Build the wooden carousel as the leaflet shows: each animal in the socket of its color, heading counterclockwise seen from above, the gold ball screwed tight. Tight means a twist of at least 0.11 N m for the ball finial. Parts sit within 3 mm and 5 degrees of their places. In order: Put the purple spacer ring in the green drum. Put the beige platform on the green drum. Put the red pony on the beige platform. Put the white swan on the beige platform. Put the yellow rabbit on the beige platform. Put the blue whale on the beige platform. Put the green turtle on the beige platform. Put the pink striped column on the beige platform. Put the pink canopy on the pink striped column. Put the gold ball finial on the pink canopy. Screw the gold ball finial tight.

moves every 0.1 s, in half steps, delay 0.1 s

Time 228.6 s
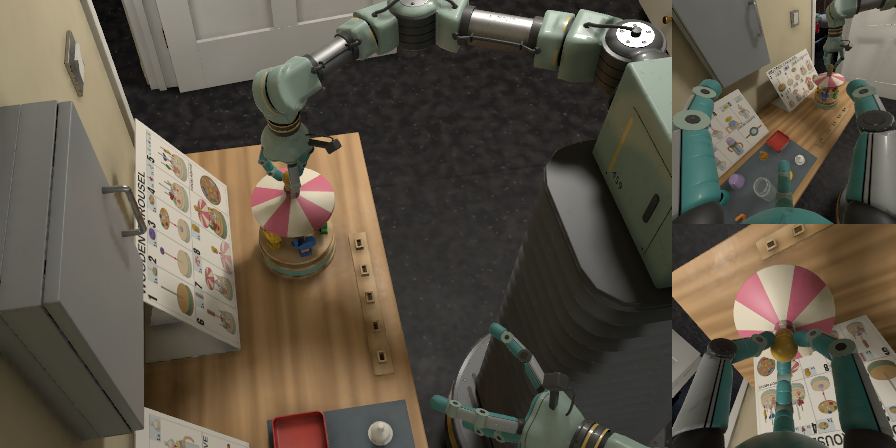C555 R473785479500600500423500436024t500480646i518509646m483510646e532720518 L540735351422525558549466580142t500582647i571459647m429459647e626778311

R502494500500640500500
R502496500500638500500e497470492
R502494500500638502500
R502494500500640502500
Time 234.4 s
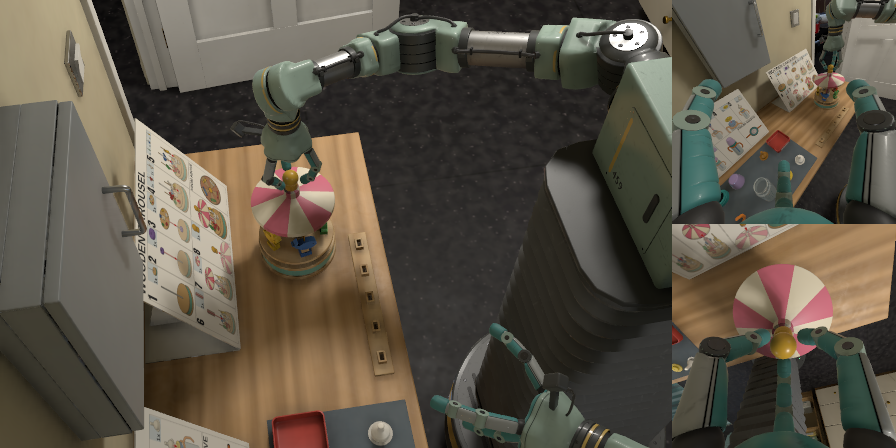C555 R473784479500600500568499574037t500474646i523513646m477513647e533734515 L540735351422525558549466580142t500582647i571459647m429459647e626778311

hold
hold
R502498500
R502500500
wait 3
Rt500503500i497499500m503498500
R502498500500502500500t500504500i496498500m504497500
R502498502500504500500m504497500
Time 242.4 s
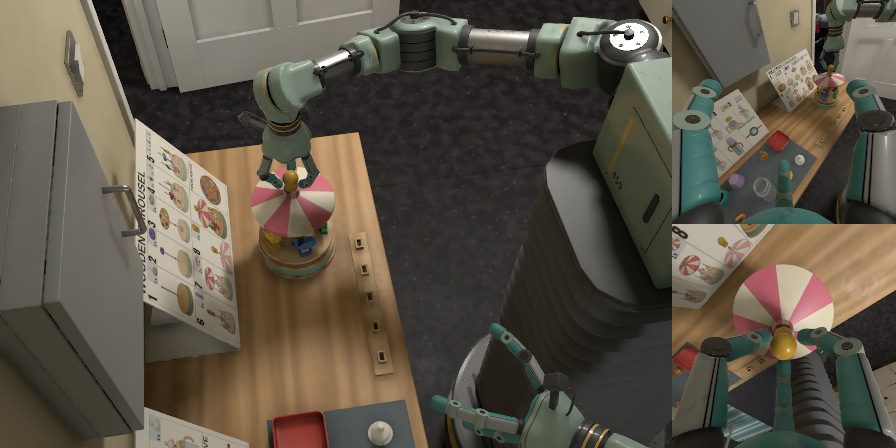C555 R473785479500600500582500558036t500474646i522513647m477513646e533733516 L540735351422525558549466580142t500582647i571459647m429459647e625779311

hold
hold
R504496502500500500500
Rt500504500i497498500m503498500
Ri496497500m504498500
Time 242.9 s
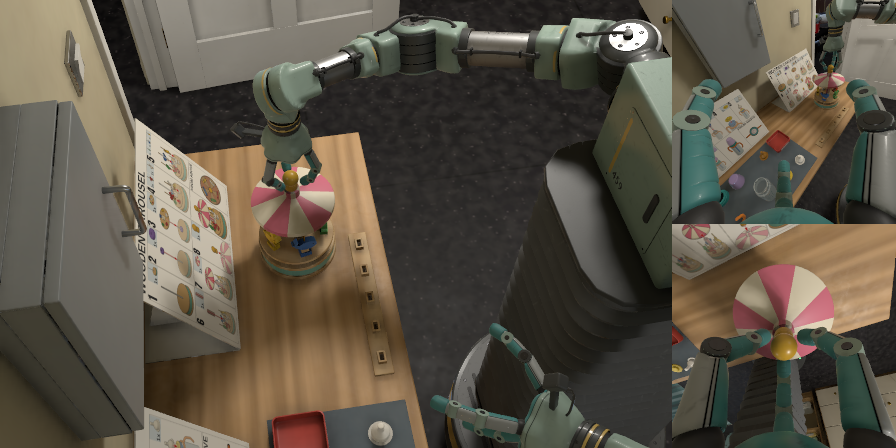C555 R473785479500600500567500574036t500474646i522513647m477513646e533734515 L540735351422525558549466580142t500582647i571459647m429459647e625779311

R502498500500502500500t500505500i496497500m504498500
R502498500500506500500t500499500i496497500m504498500
R502498500500514500500t500499500i499500500m504498500
R504498500500552500500t500504498i495497498m504498498
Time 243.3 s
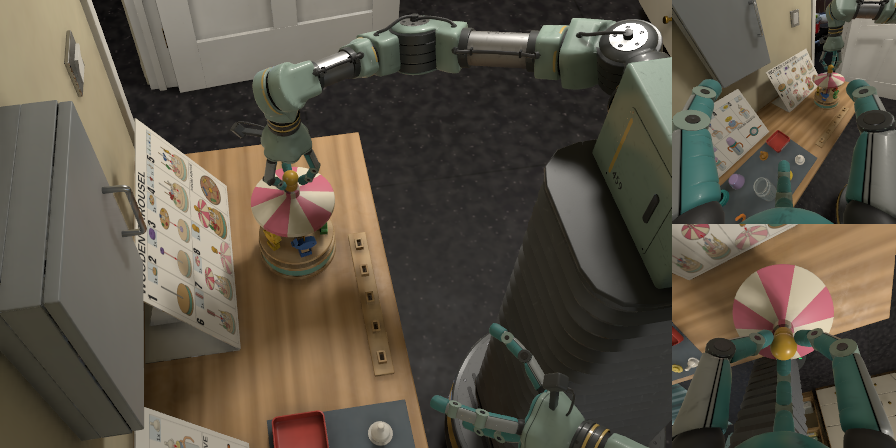C555 R473785479500600500568500573029t500477647i519511647m481511647e533734515 L540735351422525558549466580142t500582647i571459647m429459647e625779311

R504498500500594500500t500512496i487493494m512493494
R502496500500624500500t500514494i484491491m515491491
R502496500500636502500i483491491m515491492
R502496502500640502500t500514494i482490490m517489491
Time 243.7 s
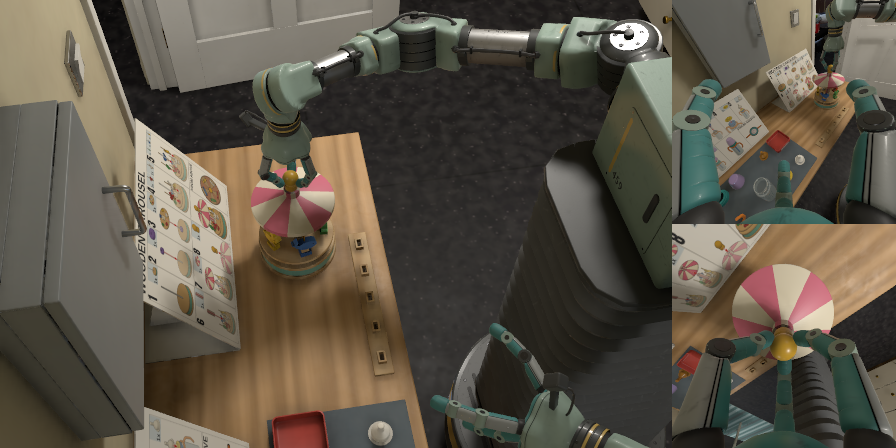C555 R473785479501600500593499536025t500479646i518510646m483511646e533732516 L540735351422525558549466580142t500582647i571459647m429459647e625779311

R504494502500640500500t500515493i480489488m519488489
R502494502500640500500t500516492i479488487m520487488
R502496502500640500500
R502494502500640500500t500516493i479488488
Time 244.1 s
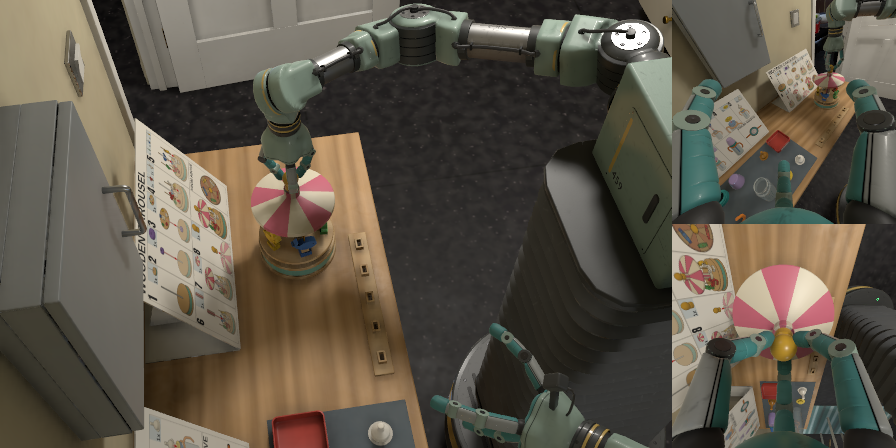C555 R473785479500600500590500456025t500479646i517510646m483511646e533729517 L540735351422525558549466580142t500582647i571459647m429459647e625779311

R504494502500640500500
R504494502500640500500
R504496502502640500500
R504496502500640500500
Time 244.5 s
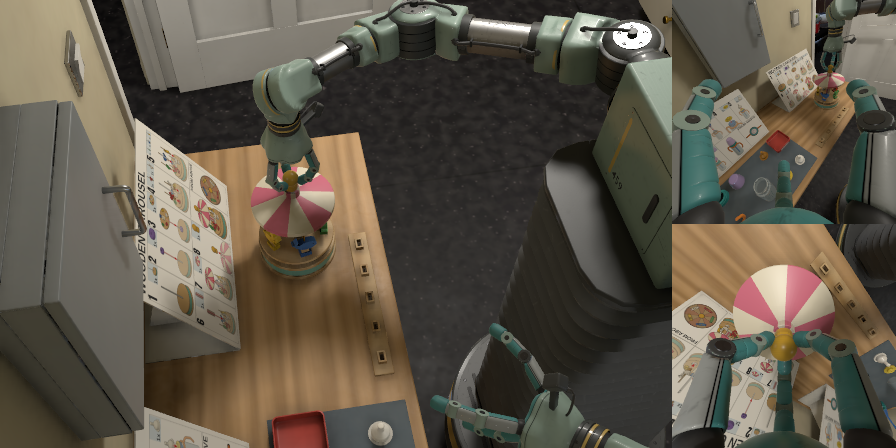C555 R473785479500600500527500404024t500480646i517510646m483511646e533726517 L540735351422525558549466580142t500582647i571459647m429459647e626779311

R504496502500640500500
R504496502500640500500
R504496502500640500500
R504496502500640500500e493474491
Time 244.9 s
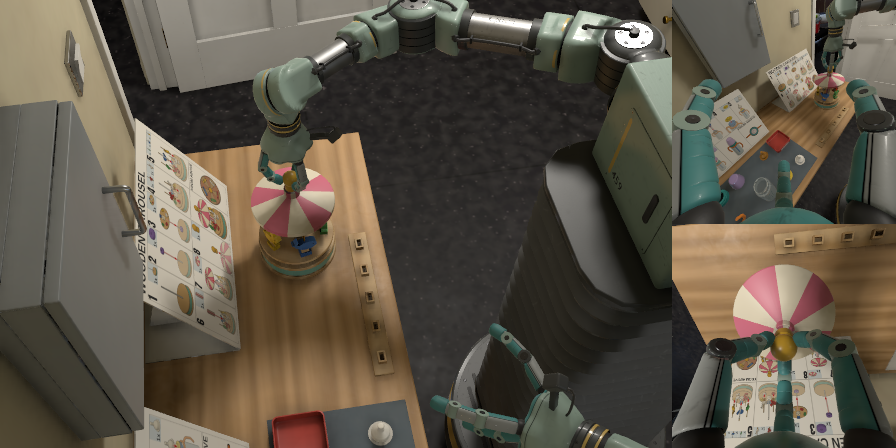C555 R473785479500600500447500415024t500480646i517510646m483511646e532722518 L540735351422525558549466580142t500582647i571459647m429459647e626779311

R504496502500638500500
R504496502500638500500
R504496502500640500500
R504496502500640500500
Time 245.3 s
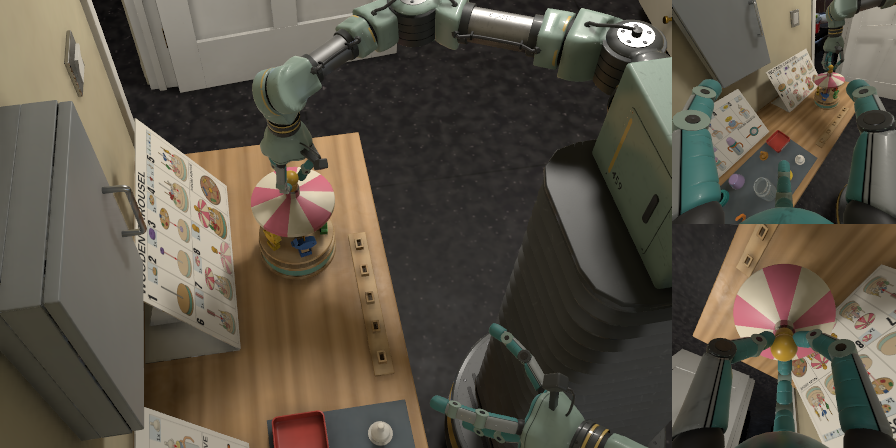C555 R473786479500600500402500482024t500480646i517510646m483511646e532718518 L540735351422525558549466580142t500582647i571459647m429459647e626778311

R504496502500640500500
R504496500500640500500
R504496500500640500500
R504496500500640500500
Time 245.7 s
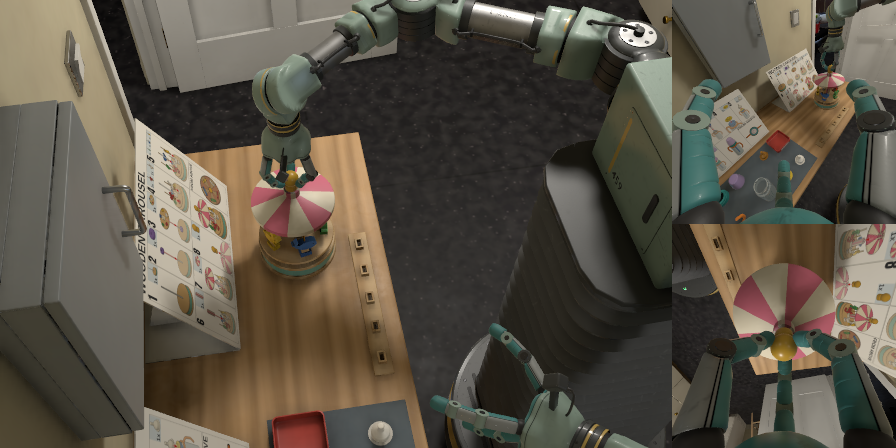C555 R473786479500600500421500561024t500479646i518510646m483511646e532714517 L540735351422525558549466580142t500582647i571459647m429459647e626779311

R504496500500640500500e494470483
R504496500502640500500i478489487
R504496500502632500500
R504496500500592500500
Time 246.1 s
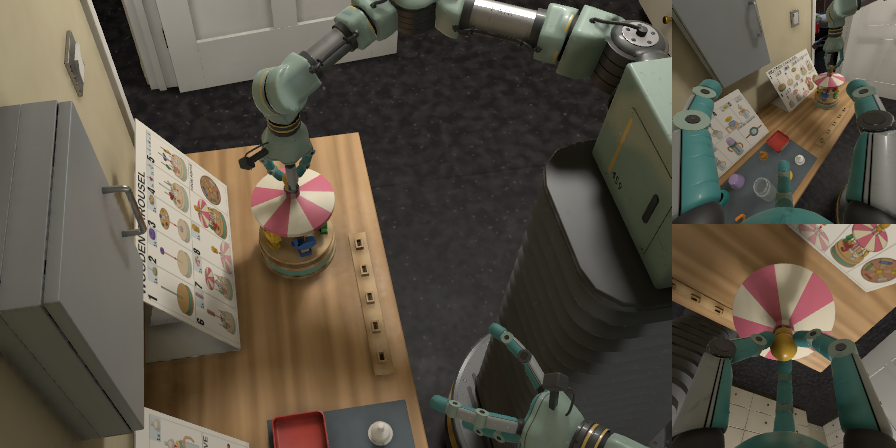C555 R473786479500600500493500600024t500479646i517510646m483511646e531709516 L540735351422525558549466580142t500582647i571459647m429459647e625779311

R504496502500548500500
Rt500514494i481491490m516490491
Rt500511495i484493492m513492493
hold
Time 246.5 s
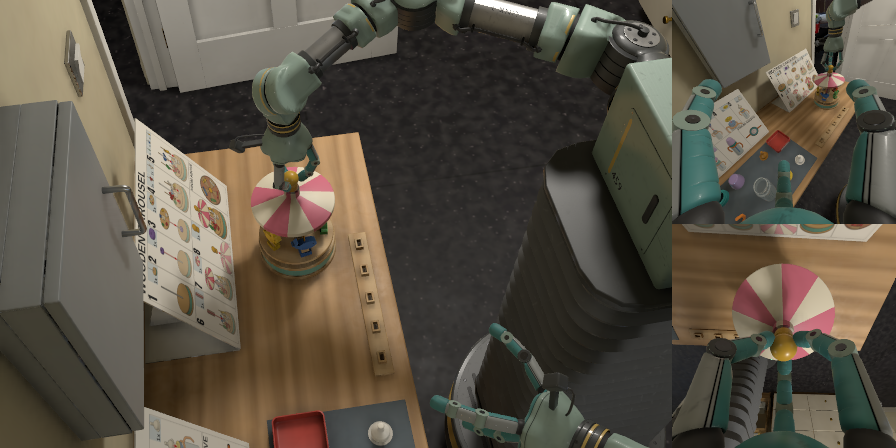C555 R473786479500600500533500594024t500479646i517510646m483511646e531707515 L540735351422525558549466580142t500582647i571459647m429459647e625779311

Rt500509496i488494494m510494495
R504496500500498500500t500503499i496498499m504498499
R504494500t500499500i501500500m499500500
R504494500500496500500t500498500i502501500m499501500
R504496500500486500500t500497500i502501500m498501500
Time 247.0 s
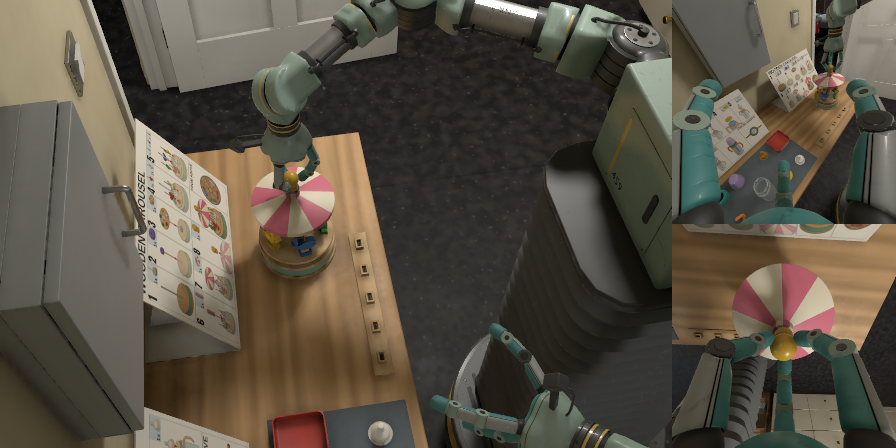C555 R473785479500600500533500595027t500478646i519511647m482511646e531707515 L540735351422525558549466580142t500582647i571459647m429459647e625779311

R502496500500448500500i502501500m498502500
R502498502500406500500
R502498502498376500500
R502498502498364500500
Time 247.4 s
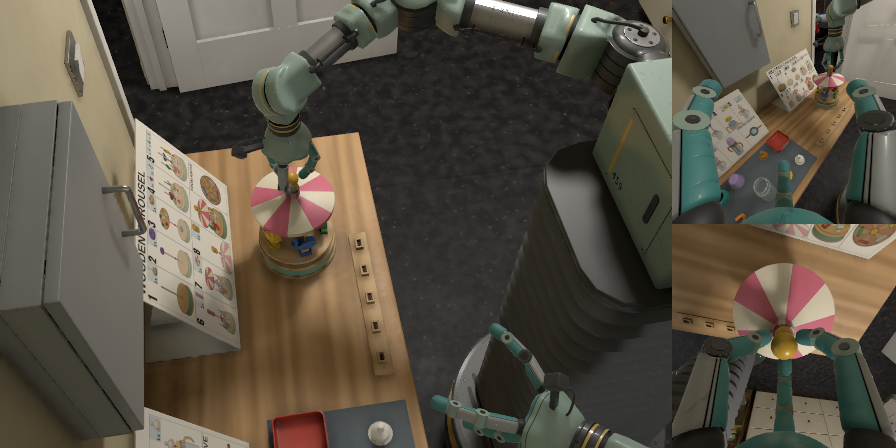C555 R473785479501600500508500600033t500475646i521512647m480513646e531708515 L540735351422525558549466580142t500582647i571459647m429459647e625779311

R504498500498360500500i501501500m499500500
R504498500500360502500t500499500m498500500
R504498500500360502500i501501500
R502498502500360500500
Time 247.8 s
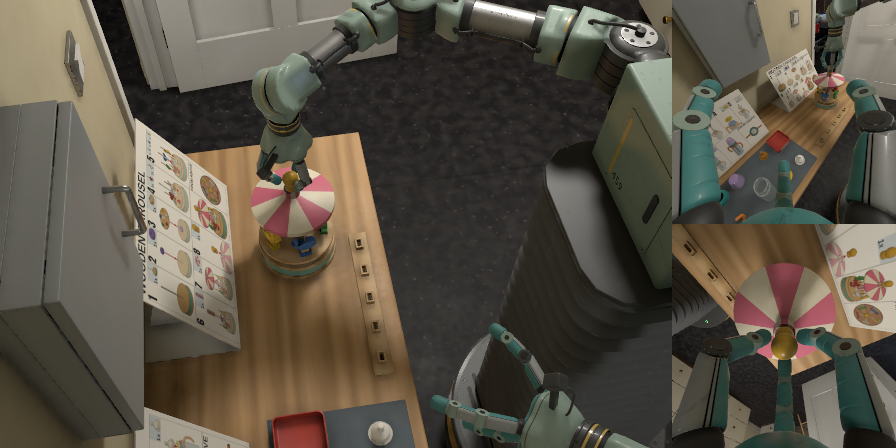C555 R473785479500600500432500573034t500475646i522513647m479513647e532713517 L540735351422525558549466580142t500582647i571459647m429459647e625779311

R502496502500360500500
R502498502500360500500
R502498500500362500500e497520492
R502498500500362500500
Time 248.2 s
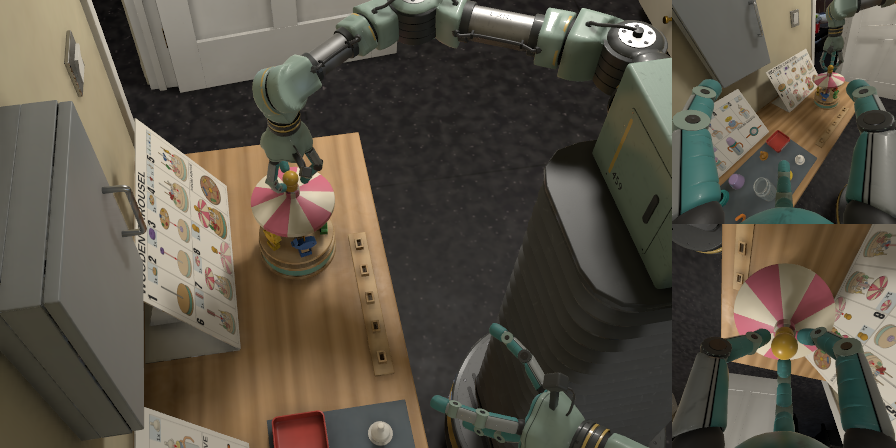C555 R473785479500600500400500499036t500474646i522513647m478513647e532718518 L540735351422525558549466580142t500582647i571459647m429459647e625779311

R502496500500360500500
R504498500500360500500
R504498502500360500500
R504498500500360500500
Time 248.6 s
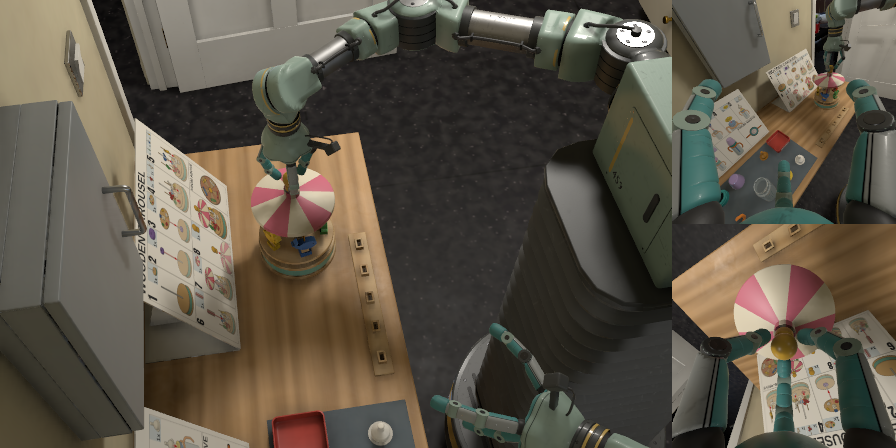C555 R473785479500600500434500425036t500474646i522513647m478513647e532721518 L540735351422525558549466580142t500582647i571459647m429459647e626778311

R502498500500360500500
R502498500500360500500
R502498500500362500500
R504496500500362500500
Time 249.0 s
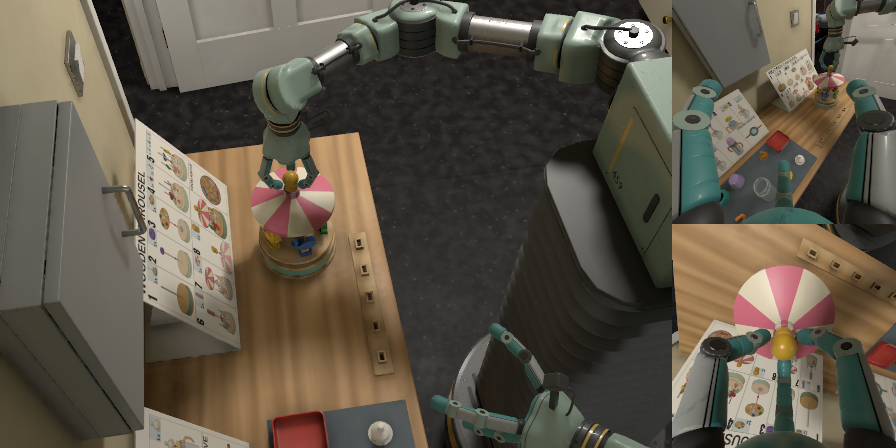C555 R473785479500600500511500401036t500474646i522513647m478513647e532725517 L540735351422525558549466580142t500582647i571459647m429459647e626778311

R504496500500360500500
R502496502500360500500
R502498500500360500500
R502498500500360500500
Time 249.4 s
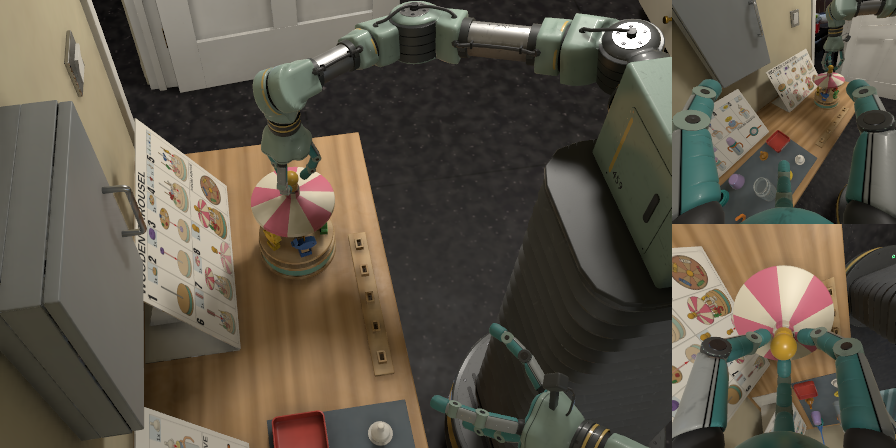C555 R473785479500600500581500441036t500474646i522513647m478513647e533729517 L540735351422525558549466580142t500582647i571459647m429459647e626778311

R504498500500360500500
R504498502500360500500
R504498500498362500500
R502498500498368500500
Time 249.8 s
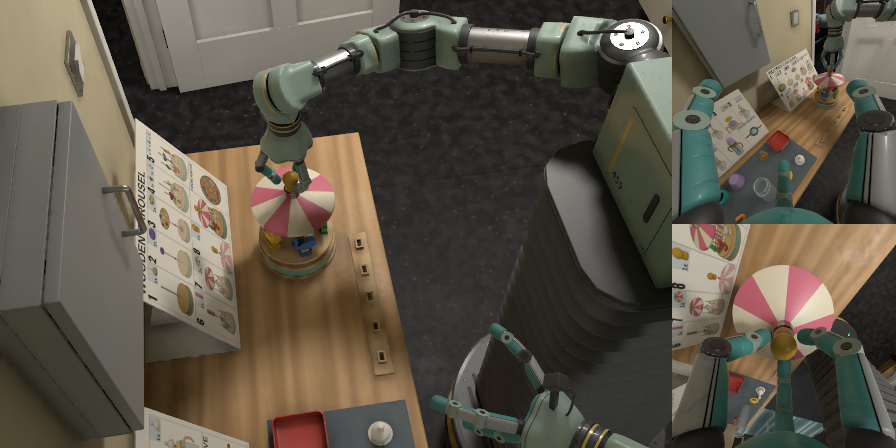C555 R473785479500600501598500521036t500474646i522513647m478513647e533733516 L540735351422525558549466580142t500582647i571459647m429459647e626778311

R502496500500406500500
hold
hold
hold
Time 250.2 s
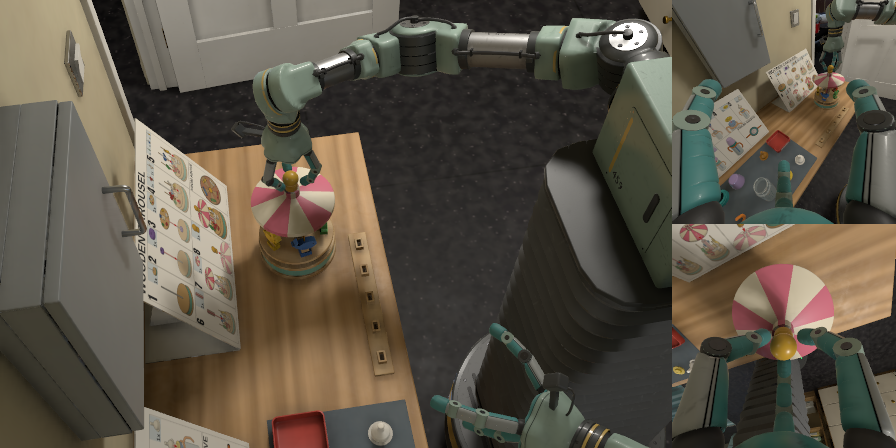C555 R473785479500600500568499573036t500474646i522513647m478513647e533735515 L540735351422525558549466580142t500582647i571459647m429459647e626778311

hold
Rt500505500i495497500m504497500
R502498502500502500500
R502498502500506500500t500505500i495497500m504497500
R502498502500514500500t500499500i499499499m504497500
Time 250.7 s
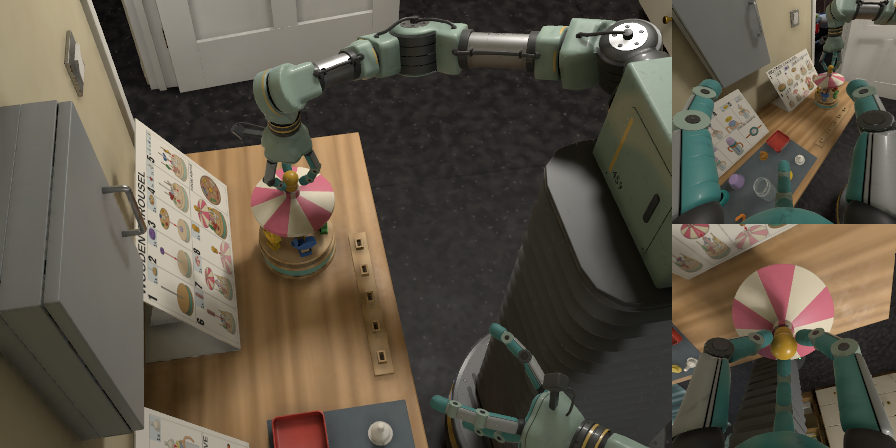C555 R473785479500600501568499574030t500477647i519512647m480512647e533735514 L540735351422525558549466580142t500582647i571459647m429459647e626778311

R504498500500552500500t500504498i495497497m505498498
R504498500500594502500t500511495i487492493m512493493
R502496500500626502500t500516493i480489489m518489489
R502496502500636502500t500516493i479489489
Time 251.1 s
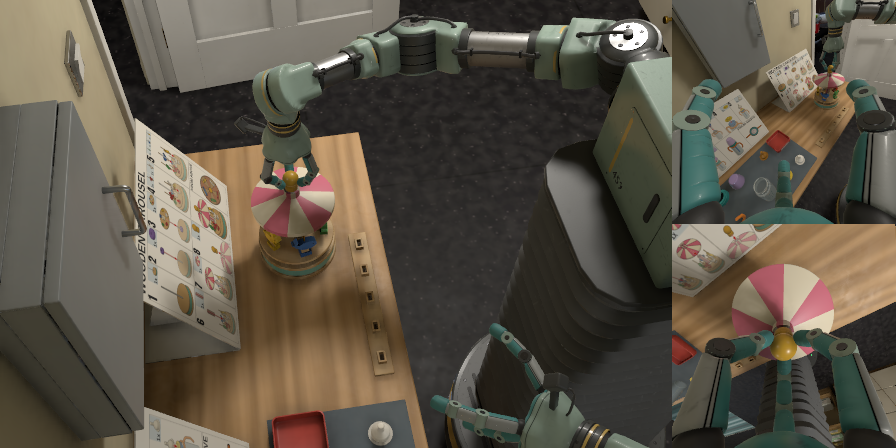C555 R473786479500600501584499554026t500478646i518510646m482511646e533734515 L540735351422525558549466580142t500582647i571459647m429459647e626778311

R502494502500638500500t500517493i478488488m519488489
R504494502500640500500m519487488
R504494500500640500500t500516492i479488488
R504496500500640502500e494472501
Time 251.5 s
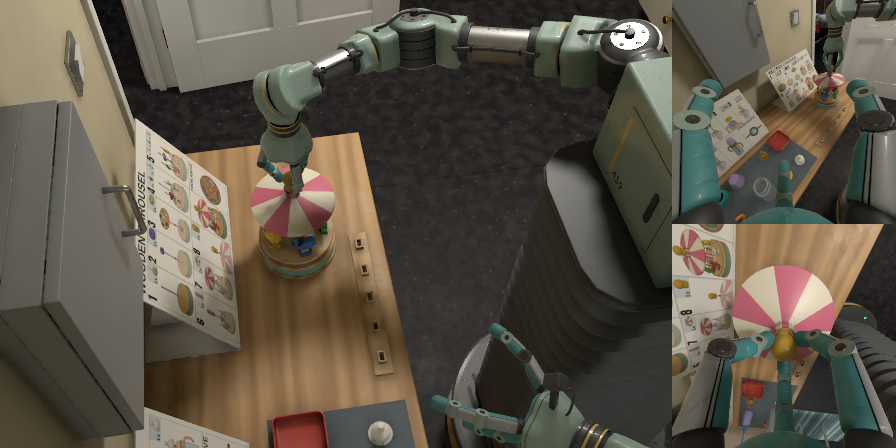C555 R473786479500600500597500475024t500480646i517510646m483510646e533731516 L540735351422525558549466580142t500582647i571459647m429459647e626778311

R502496500500640502500
R502494502500640500500
R502494502500640500500
R502496502500640500500
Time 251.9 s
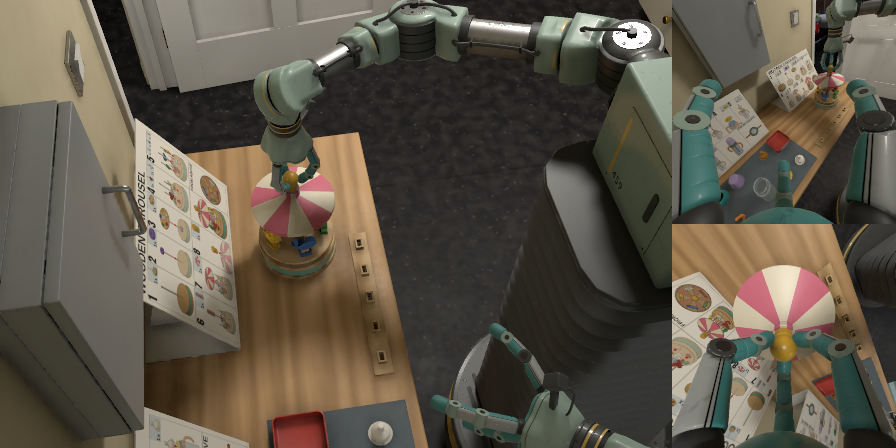C555 R473786479500600500547500412024t500480646i517510646m482510646e533726517 L540735351422525558549466580142t500582647i571459647m429459647e626779311

R504496502500640500500
R504496502500640500500
R504496502500640500500
R504496502502640500500
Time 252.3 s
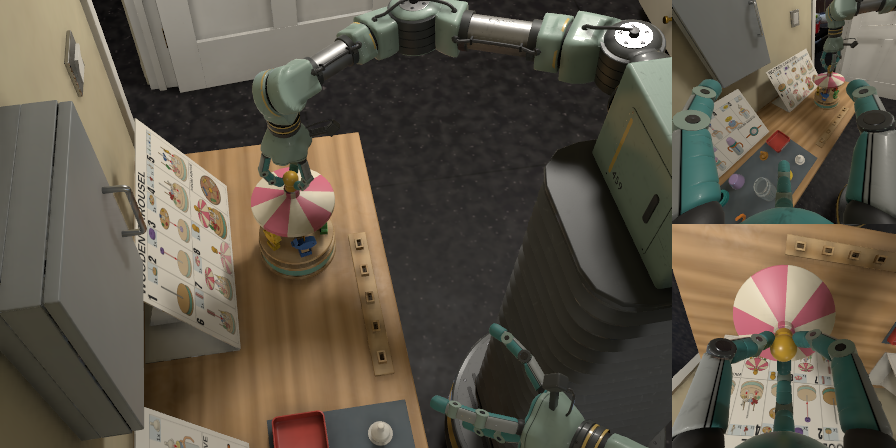C555 R473786479501600500466500406024t500480646i517510646m482510646e532723517 L540735351422525558549466580142t500582647i571459647m429459647e626778311

R504496502502640500500
R504496502502640500500
R504496502500638502500
R504496502500638502500
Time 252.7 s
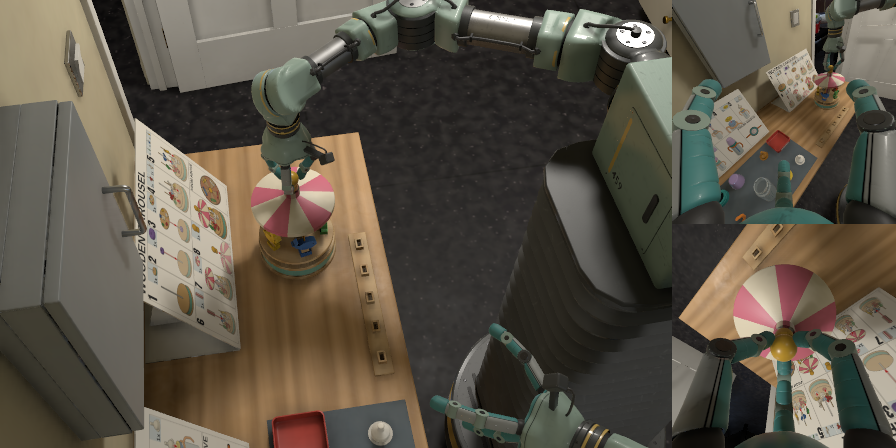C555 R473786479501600501407501463024t500480646i517510646m483510646e532719517 L540735351422525558549466580142t500582647i571459647m429459647e626778311

R504496502500640502500
R504496502500640500500
R504496502500640500500e493472487 Le496500500
R504496500500640500500
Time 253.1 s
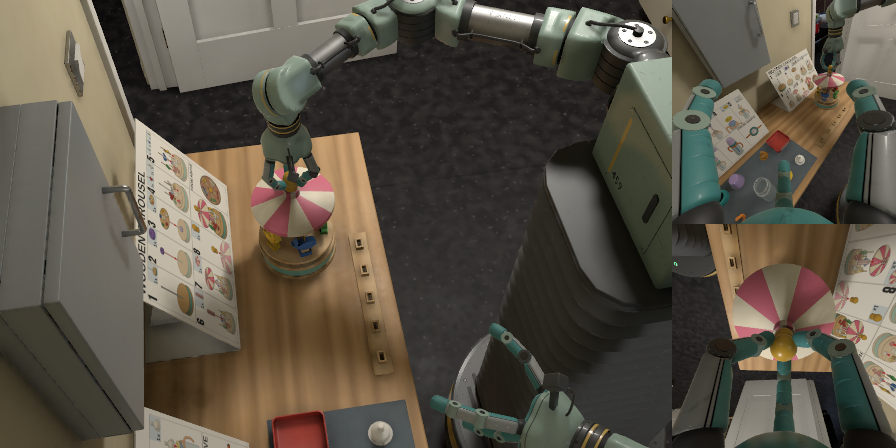C555 R473786479500600500410500544024t500480646i517510646m483510646e532716517 L540735351422525558549466580142t500582647i571459647m429459647e626778311

R504496500500640500500
R504496500500640500500
R504496500500640500500
R504496500500632500500
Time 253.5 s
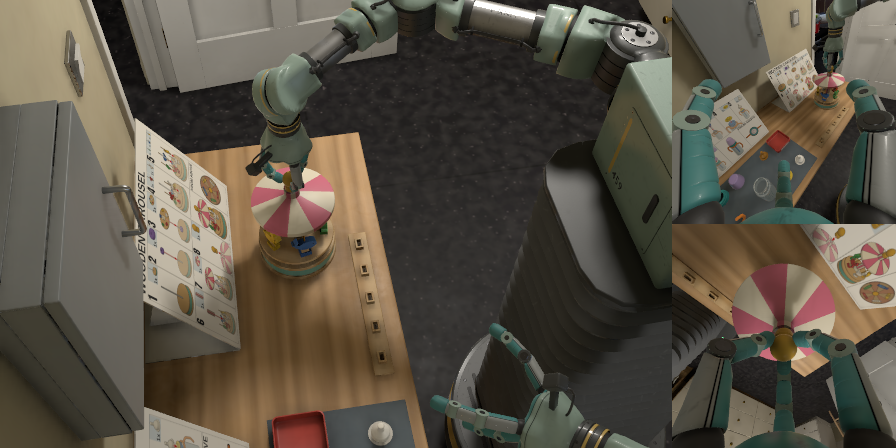C555 R473786479500600500472500596024t500479646i517510646m483510646e531711516 L540735351422525558549466580142t500582647i571459647m429459647e626779311

R504496500502592500500
R504496500500548500500
hold
hold
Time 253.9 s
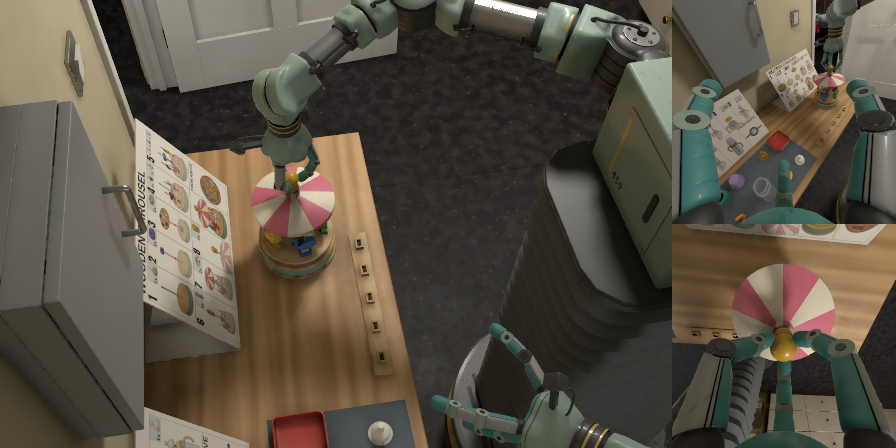C555 R473786479500600500532500595024t500479646i517510646m483510646e531708515 L540735351422525558549466580142t500582647i571459647m429459647e626779311

hold
R504494500500498500500t500513495i484492492m515489492
R504494500500496500500t500504499i494497498m505496498
R504494500500494500500t500499500i501500500m499500500
R504494500500488500500t500498500i502501500m499501500
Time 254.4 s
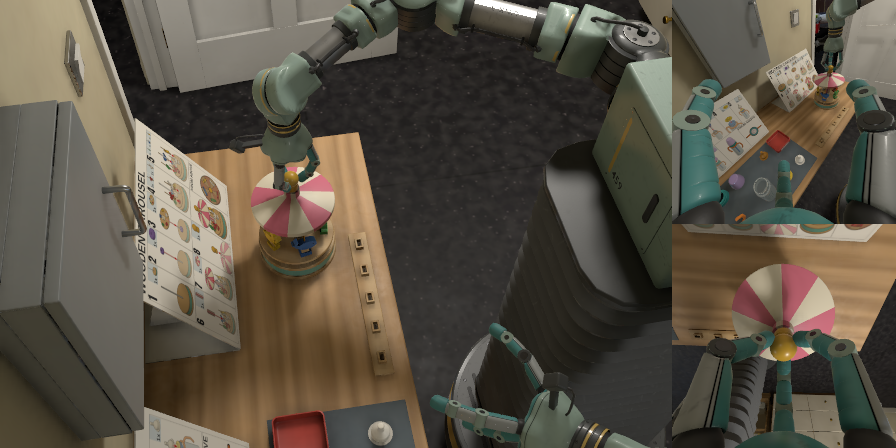C555 R473786479500600500532500595025t500479646i517510646m482510646e531708515 L540735351422525558549466580142t500582647i571459647m429459647e626779311

R504496500500452500500t500497499i502501499m498502499
R502496500500412500500i502501499m498502499
R502498502500382500500
R502498500500372500500
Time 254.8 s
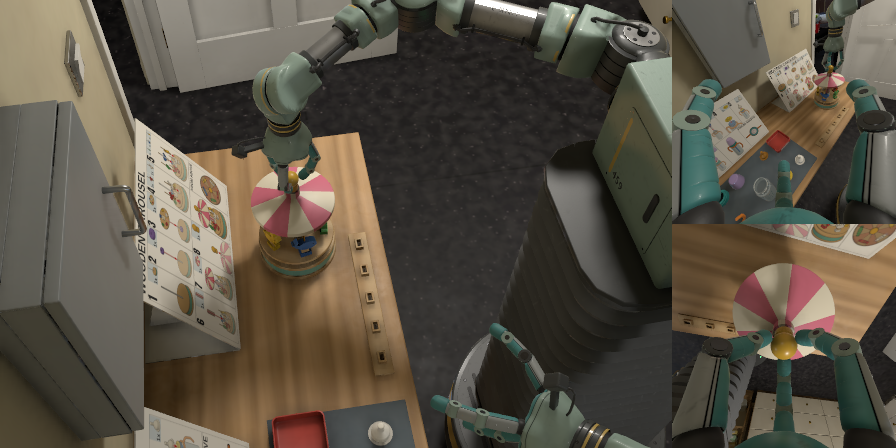C555 R473785479500600500509500600032t500476646i521512646m480512646e531709516 L540735351422525558549466580142t500582647i571459647m429459647e626778311

R502498502500370500500i501501500
R504498500500368500500t500499501i502501501m499500501
R504498502500368500500m498500501
R504498502500368500500e500520498
